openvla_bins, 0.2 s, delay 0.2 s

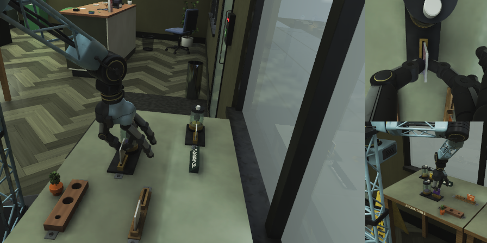R -194 76 896, 2 80 60, 100 3 -7, 0, tips 0 -13 175, 30 95 176, 0 9 178, -30 95 176. Camera 1446, 8 -88 -46

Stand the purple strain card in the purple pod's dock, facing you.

127 131 129 129 128 128 0 128 128 128 128 128 128 128 128 128 128 128 128
